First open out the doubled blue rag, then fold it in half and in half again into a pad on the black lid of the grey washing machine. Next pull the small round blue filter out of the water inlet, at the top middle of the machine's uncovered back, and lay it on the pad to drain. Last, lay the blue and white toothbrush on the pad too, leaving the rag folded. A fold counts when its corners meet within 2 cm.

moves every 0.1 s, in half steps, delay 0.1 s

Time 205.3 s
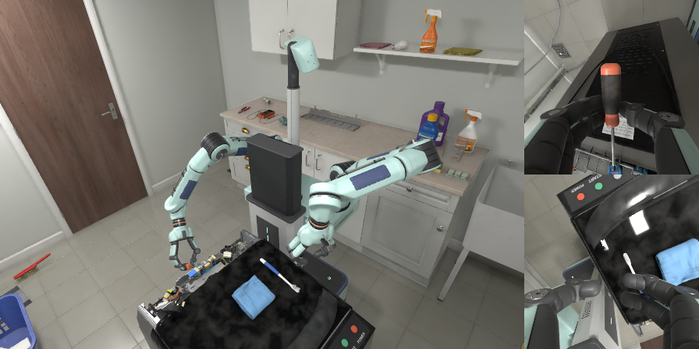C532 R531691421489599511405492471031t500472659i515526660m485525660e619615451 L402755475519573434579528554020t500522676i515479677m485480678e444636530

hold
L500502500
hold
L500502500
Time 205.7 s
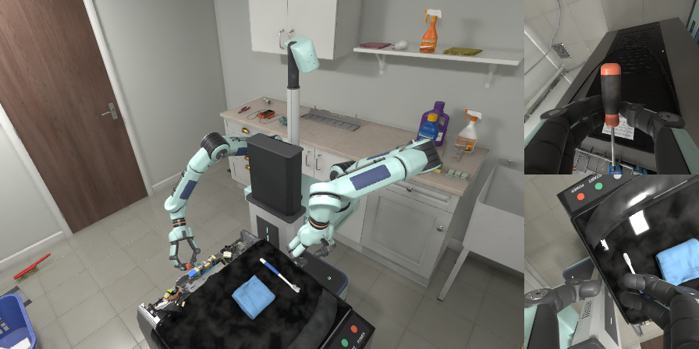C532 R531691421489599511405492471031t500472659i515526660m485525660e619615451 L402756476519573434579528554020t500522676i515479677m485480678e444636530

L500502500
hold
hold
hold
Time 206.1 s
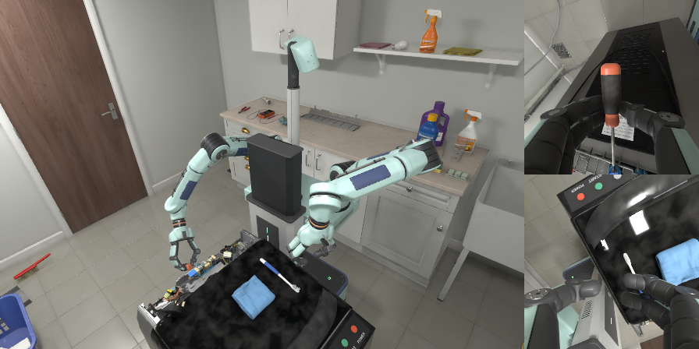C532 R531691421489599511405492471031t500472659i515526660m485525660e619615451 L402756475519573434579528554020t500522676i515479677m485480678e444636530

hold
hold
L498500502
hold
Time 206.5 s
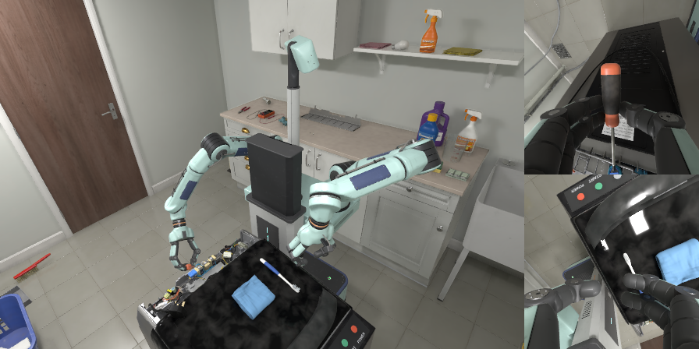C532 R531691421489599511405492471031t500472659i515526660m485525660e619615451 L402756475519573434579528554020t500522676i515479677m485480678e444636530

hold
Li500516494
hold
hold
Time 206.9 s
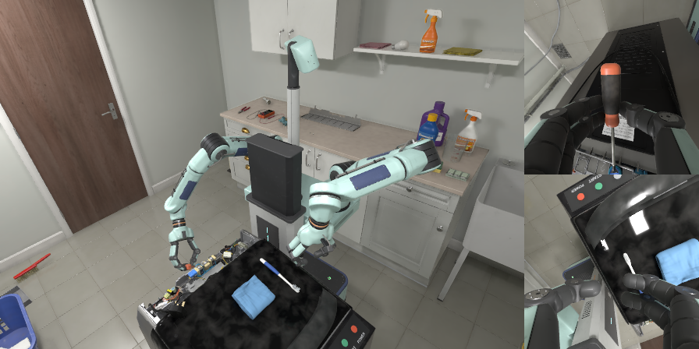C532 R531691421489599511405492471031t500472659i515526660m485525660e619615451 L401756476519573434579528554020t500522676i515479677m485480678e444636530

hold
L497500504
L493500507t500483493i500514495m500511497
L487496514503500505500
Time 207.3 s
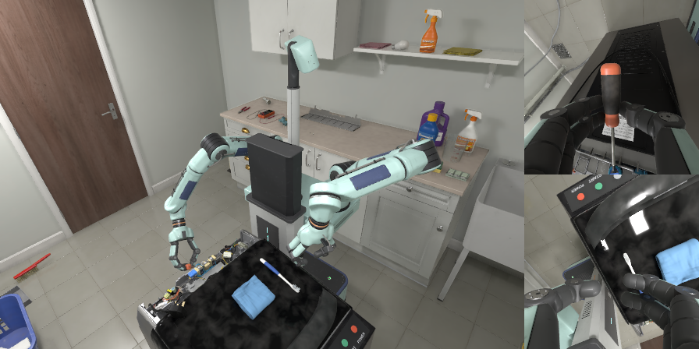C532 R531691421489599511405492471031t500472659i515526660m485525660e619615451 L401756476519573434579528554020t500522676i515479677m485480678e444636530

L480492519507500507500
L480486521507500507500t500484493
L478484523509500508500m500510496
L470474533510500510500
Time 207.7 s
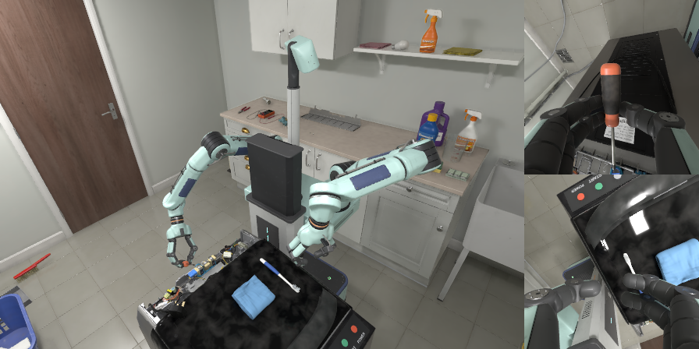C532 R531691421489599511405492471031t500472659i515526660m485525660e619615452 L397754480515577438578529555020t500522676i515479677m485480678e444635531

L462464544514500515500
L460450556515500517500
L464440565517500517500
L475432577520502514500
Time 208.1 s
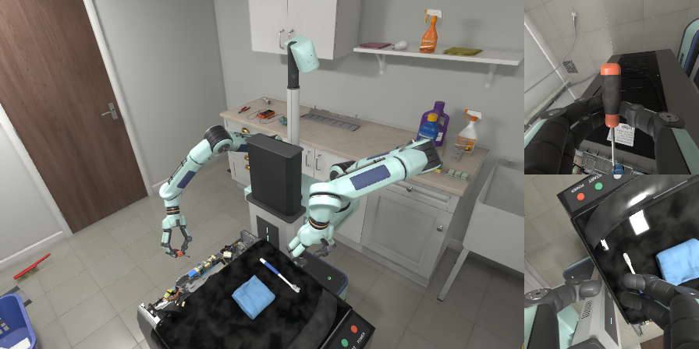C532 R531691421489599511405492471031t500472659i515526660m485525660e619615451 L389746490507584446575532558020t500522676i515479677m485480678e448629531

L481428588521504510500
L485424597522506504500t500484494i500513496m500510497e536450516
L490424604522506502500e535452518
L495422609522508500500e533454520
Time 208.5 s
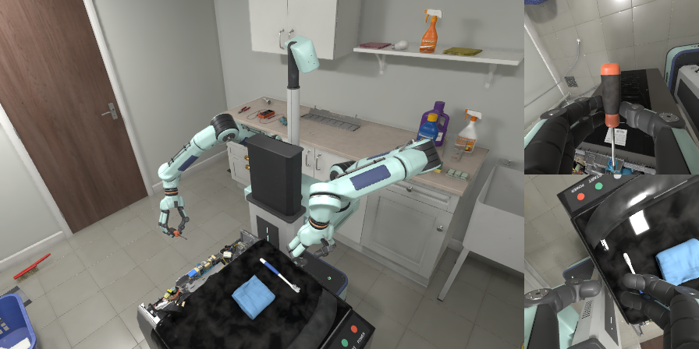C532 R531691421489599511405492471031t500472659i515526660m485525660e619615451 L385731510500591458575528560020t500522676i515479677m485480678e456617535

L497420613523508498500
L498420615525508496500
L499422613525510496500
L501422614523510496500
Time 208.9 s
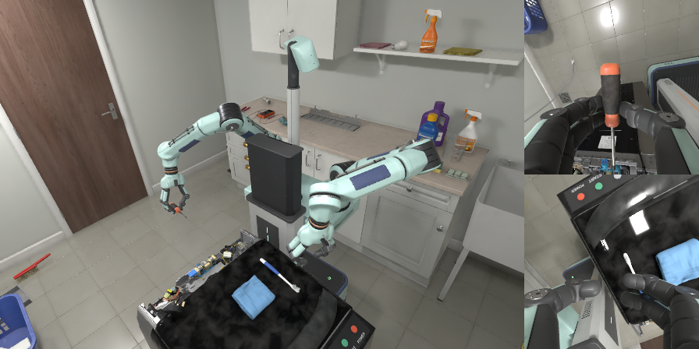C532 R531691421489599511405492471031t500472659i515526660m485525660e619615451 L384714534498596474579518559020t500522676i515479678m485480678e463607540

L503424614523510496500e517476519
L508428615521510496500e516480515
L515432612519512495500e515480517
L525436614517512497500e517478519
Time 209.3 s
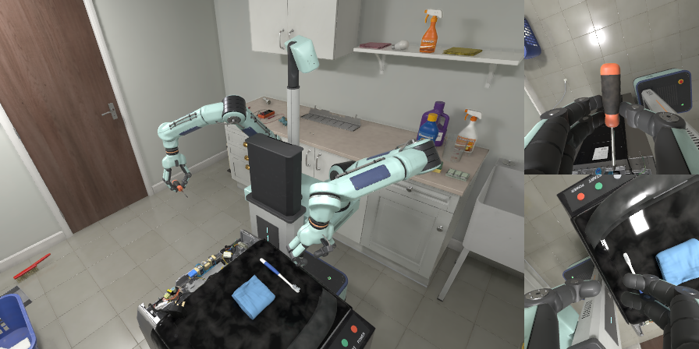C532 R531690421489599511405492471031t500472659i515526660m485525660e619615451 L385699558499599488583508555020t500522676i515479678m485480678e467601545

L533442615515512496500e519478520
L539446614513514496500e519478521
L545450613511516498500e519478521
L555456615509518497500e521480520
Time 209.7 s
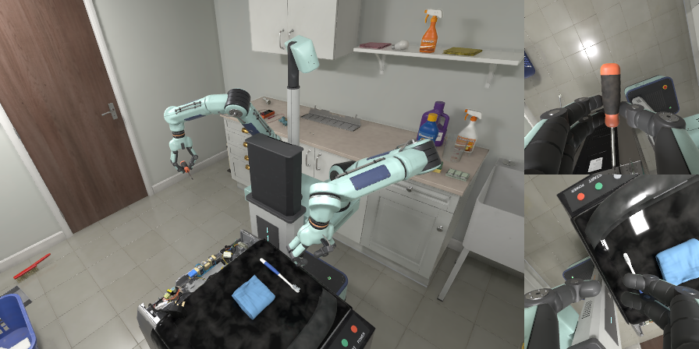C532 R531691421489599511405492471031t500472659i515526660m485525660e619615451 L392687582500600497589502546020t500522676i515479678m485480678e471596549

L563460615505518497500e519480521
L570464614502518498500e516482523
L574466614502518498500e514482523
L577468615502518498500e508484524
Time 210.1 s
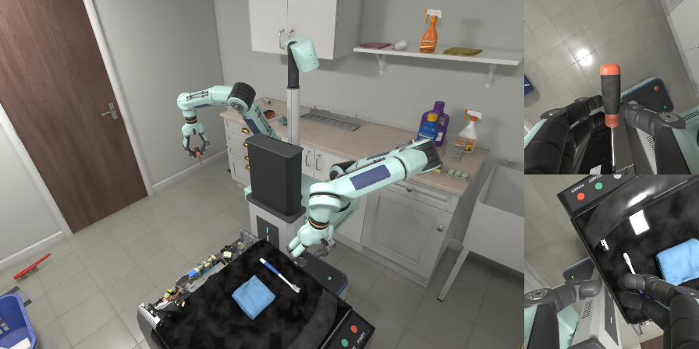C532 R531691421489599511405492471031t500472659i515526660m485525660e619615451 L405678607500600499594501534020t500522676i515479678m485480678e475591555

L578470613502518498500e501486527
L578474613502520498500e495488530
L580478613502520498500e488488536
L582484612502518498500e483488542
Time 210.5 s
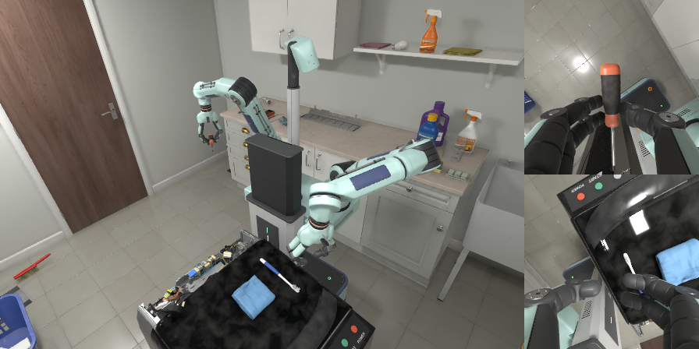C532 R531691421489599511405492471031t500472659i515526660m485525660e619615451 L422673631499600500598501521020t500522676i515479678m485480678e476588561

L582490610500518498500e479488549
L584496610500518498500e478488555
L586500610502518498500e479488563
L587504608502516498500e482488570
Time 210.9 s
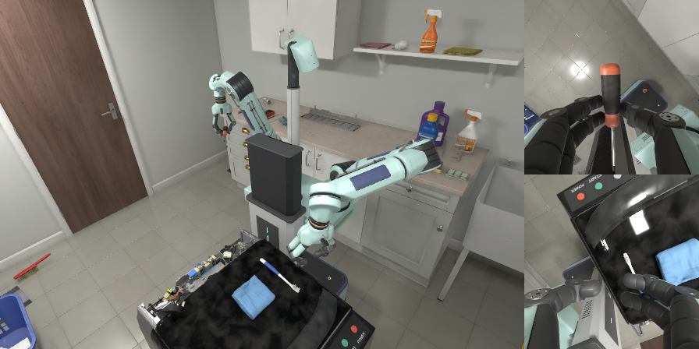C532 R531691421489599511405492471031t500472659i515526660m485525660e619615451 L439671654500600499600500508020t500522676i515479678m485480678e473585572

L587510608502516498500e484488580
L589516609502516498500e489490587
L591520609502516498500
L591520607502516498500
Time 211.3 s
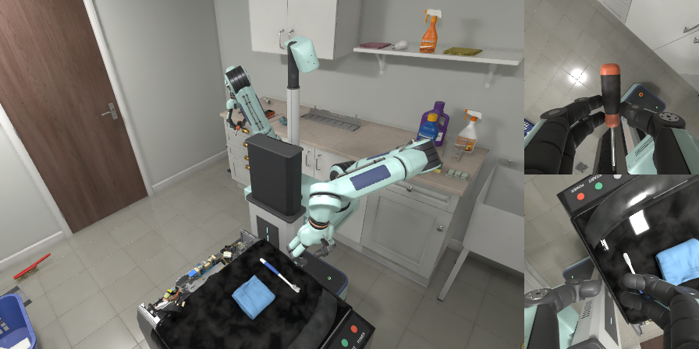C532 R531691421489599511405492471031t500472659i515526660m485525660e619615451 L458674677500600499600500496020t500522676i515479678m485480678e470582589

L591522605502516498500
L591524605504516499500
L591524605504516499500
L594526604504514499500
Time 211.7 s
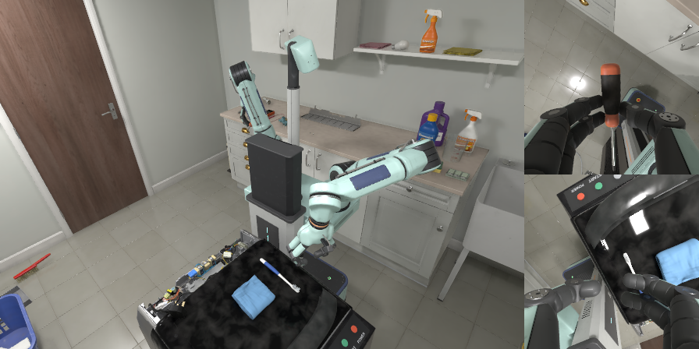C532 R531690421489599511405492471031t500472659i515526660m485525660e619615451 L477679699500600500599500484020t500522676i515479678m485480678e472581612

L594528600506514499500
L594530600506514499500
L595530598508514499500
L597534598509514497500
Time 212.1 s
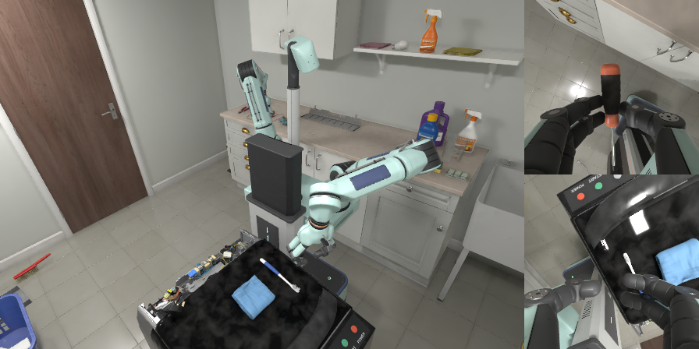C532 R531691421489599511405492471031t500472659i515526660m485525660e619615451 L496685720501600502597500474020t500522676i515479678m485480678e480584634

L597534596509514497500
L599536594509512497500
L599536594511512498500
L600538592511512498500
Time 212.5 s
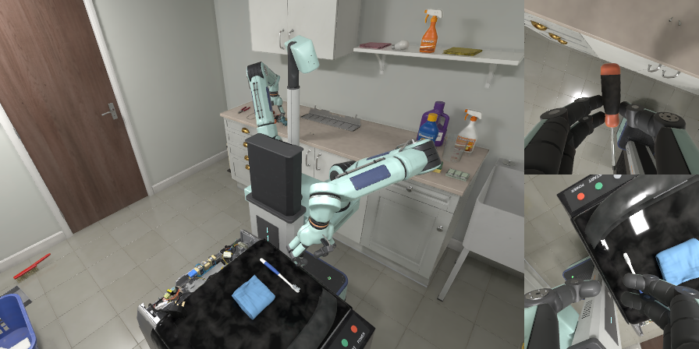C532 R531690421489599511405492471031t500472659i515526660m485525660e619615451 L517693740502600506594500465020t500522676i515479678m485480678e490591653

L598538592511512498500
L598538592511512498500
L600538592513512498500
L600538592513512498500
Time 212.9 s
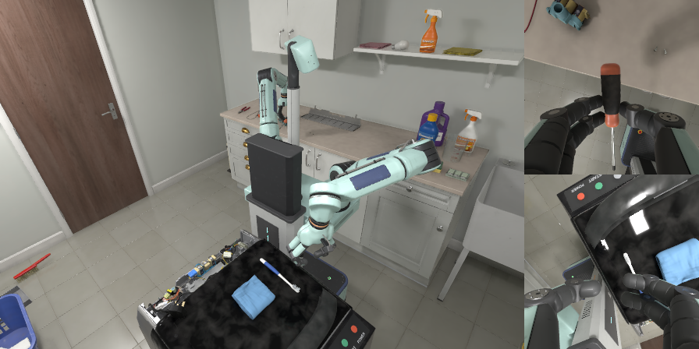C532 R531690421489599511405492471031t500472659i515526660m485525660e619615451 L538702759504599512590501457020t500522676i515479678m485480678e503603670

L598536592511512496500
L589532584511512498500
L578530576511510498500
L570526567509508497500
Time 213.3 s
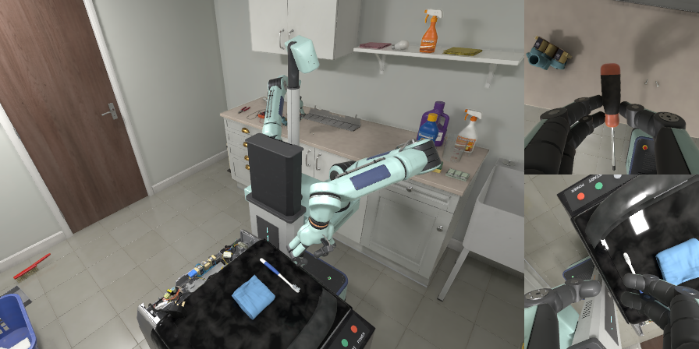C532 R531690421489599511405492471031t500472659i515526660m485525660e619615451 L557710777507598517586503450020t500522676i515479678m485480678e518620683

L558526555507506497500
L546526549506506499500
L540530541506506499500
L529538531
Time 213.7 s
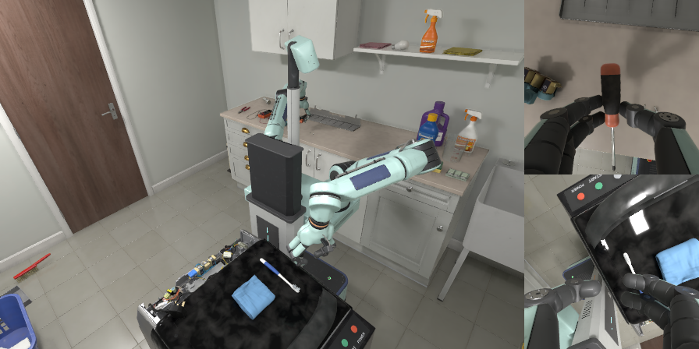C532 R531690421489599511405492471031t500472659i515526660m485525660e619615451 L569716788509598520584504446020t500522676i515479678m485480678e529639691

L520544524
L511538516
L507526509
L501510504
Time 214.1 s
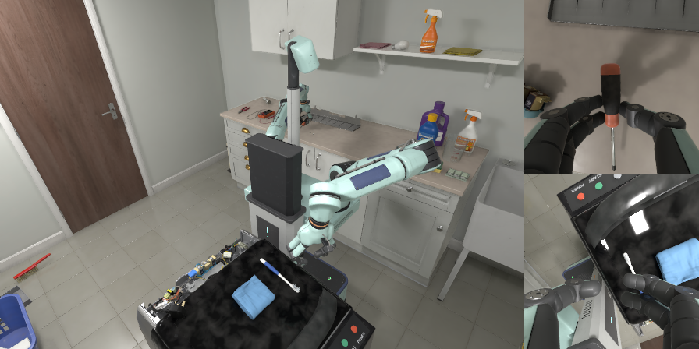C532 R531690421489599511405492471031t500472659i515526660m485525660e619615451 L573724792509597521584504445020t500522676i515479678m485480678e534654695

hold
hold
Lt500485495m500511496
hold
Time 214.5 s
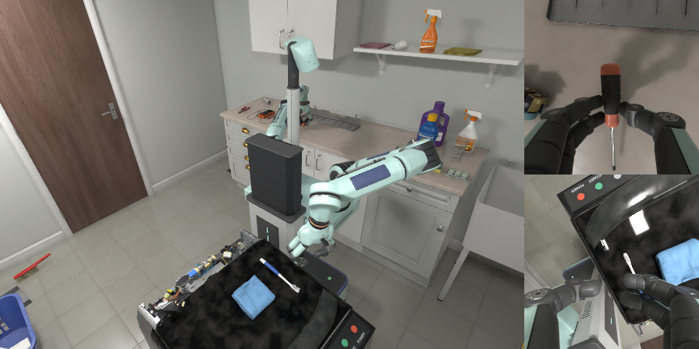C532 R531690421489599511405492471031t500472659i515526660m485525660e619615452 L573725793509597521584504445020t500522676i515479678m485480678e535656695

hold
L500504502t500486495i500512496m500510497
L499510504t500489496i500511496m500508497
L497518506t500490497i500510497m500507498
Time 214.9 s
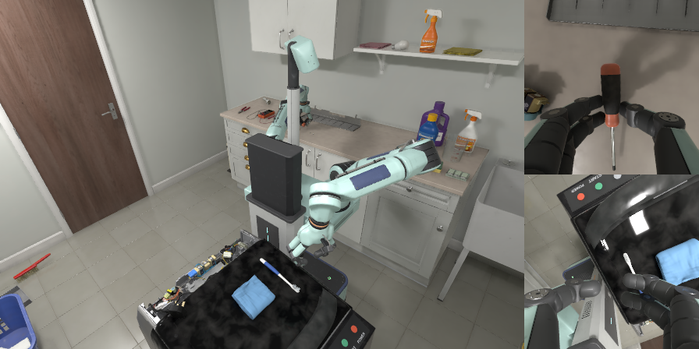C532 R531690421489599511405492471031t500472659i515526660m485525660e619615452 L573725793509597521584504445020t500522676i515479678m485480678e535656695

L497524506t500491497i500509497
L497522504500500502500t500492497i500508497m500506498
L500516502m500505498
L500512502t500492497
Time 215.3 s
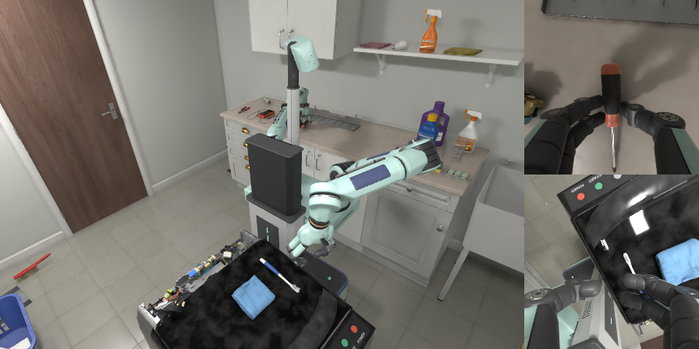C532 R531690421489599511405492471031t500472659i515526660m485525660e619615452 L572730794508597521583505445021t500523677i515479678m485480678e535662696

L500508502i500507498m500504499
L500508500
Lt500492497
L502500500
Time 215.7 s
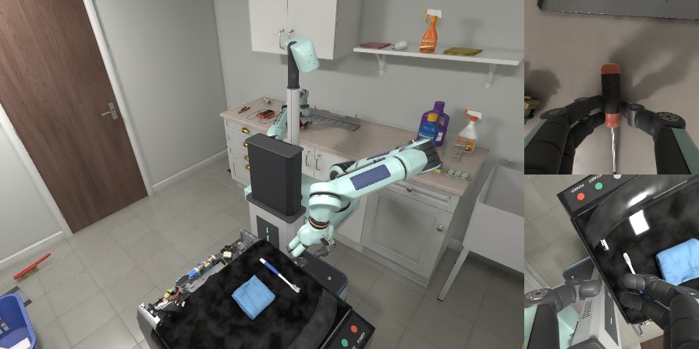C532 R531690421489599511405492471031t500472659i515526660m485525660e619615452 L572732794508597521583505445021t500523676i515478678m485480678e536665696

Lt500493498
hold
Lm500504499
hold
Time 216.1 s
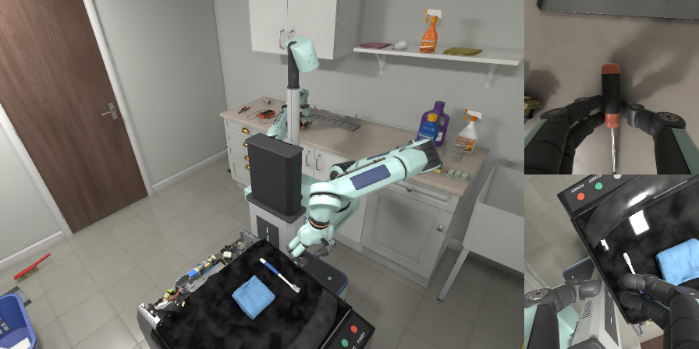C532 R531690421489599511405492471031t500472659i515526660m485525660e619615452 L572732794508597521583505445021t500523677i515478678m485480678e536665696

L500500502t500496499i500504499m500502500
Lt500499500i500499500m500501500
Lt500501500m500499500
Li500499500
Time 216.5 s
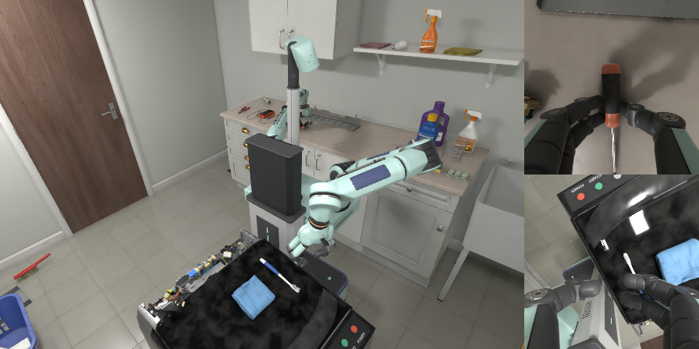C532 R531690421489599511405492471031t500472659i515526660m485525660e619615452 L572732794508597521583505445023t500524677i515477678m485480678e536665696

Lt500501500i500499500m500499500
Lt500501500m500498500
L500500500t500505500i500495500m500495500
Lt500507500i500493500m500492500
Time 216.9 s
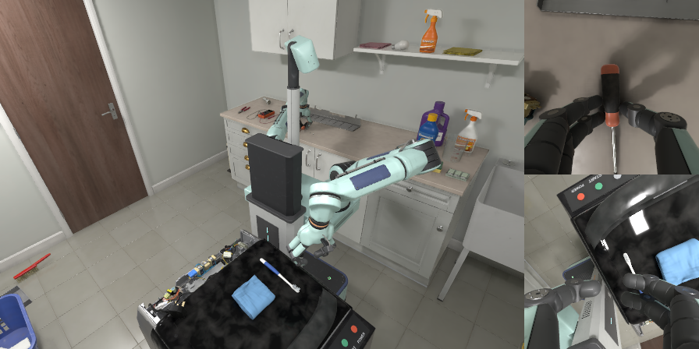C532 R531690421489599511405492471031t500472659i515526660m485525660e619615452 L572732794508597521583505445026t500525677i515476678m485478678e536665696

Lm500493500
hold
hold
Lm500499500
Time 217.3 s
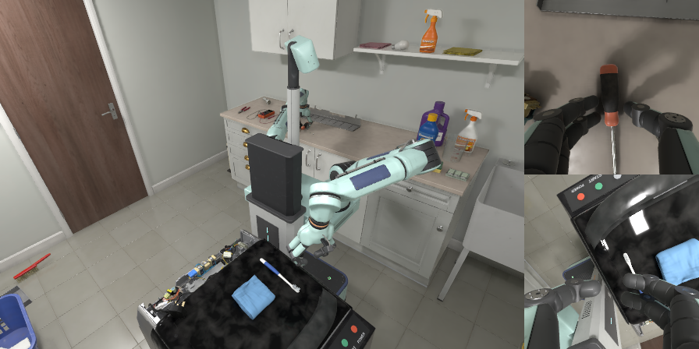C532 R531690421489599511405492471031t500472659i515526660m485525660e619615452 L572732794508597521583505445039t500532677i515470678m485470678e536665696

hold
hold
hold
hold
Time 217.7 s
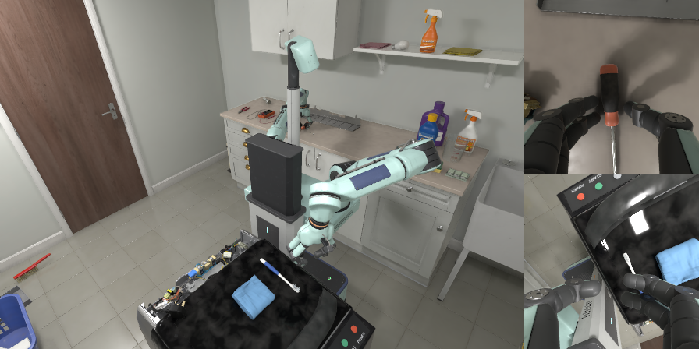C532 R531690421489599511405492471031t500472659i515526660m485525660e619615452 L572732794508597521583505445039t500532677i515469678m485470678e536665696

L500490498500500498500
L498472498503500494500
L503458496504500490500
L514458498504500489500
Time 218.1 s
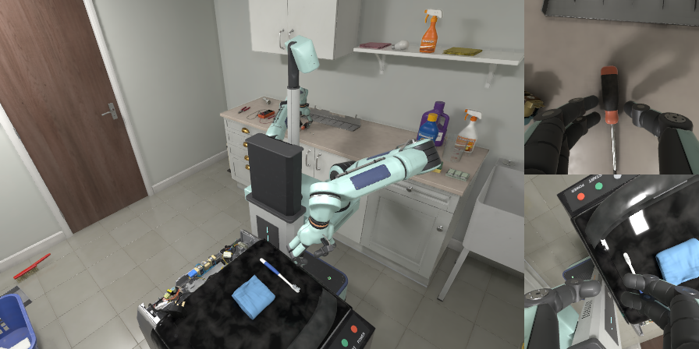C532 R531690421489599511405492471031t500472659i515526660m485525660e619615452 L572728794511597522584503445040t500532677i515469678m485470678e534658696

L528468503506500489500
L540472505506500487500
L536480504506500487500
L518490503
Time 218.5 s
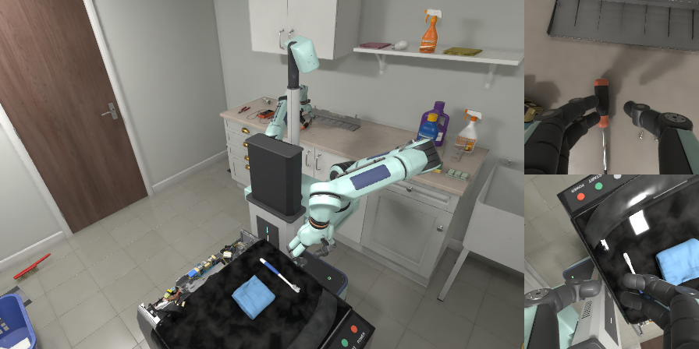C532 R531690421489599511405492471031t500472659i515526660m485525660e619615452 L579721794519595526584498445040t500532677i515469678m485470678e532650694

L504498503
hold
hold
hold
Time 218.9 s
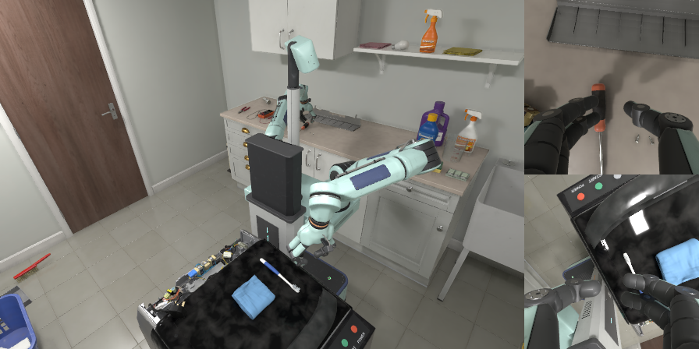C532 R531690421489599511405492471031t500472659i515526660m485525660e619615452 L580721795521594527584497445040t500532677i515469678m485470678e531649694

L506502501502500498500
L515504505505500497500
L523504508507500495500
L527504511509500493500
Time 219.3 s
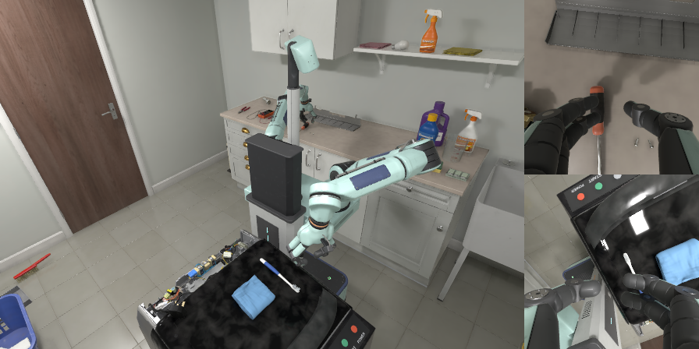C532 R531690421489599511405492471031t500472659i515526660m485525660e619615452 L582721796523593529584497445040t500532677i515469678m485470678e531648694

L521510508507500493500
L511512504505498497500
L499512504
L493508505
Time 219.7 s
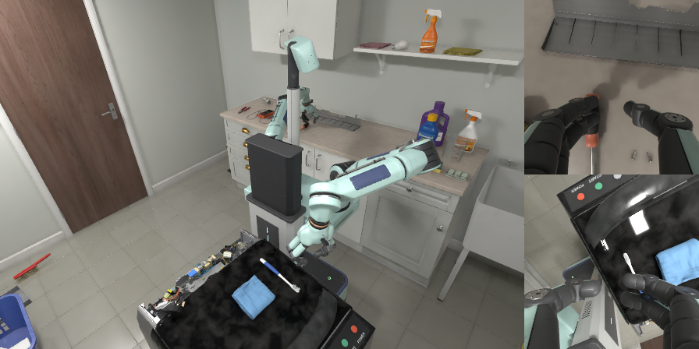C532 R531690421489599511405492471031t500472659i515526660m485525660e619615452 L586723797525591533584497446040t500532677i515469678m485470678e532648694

L486502508
L484496511
L484498511
L484500511m500498501
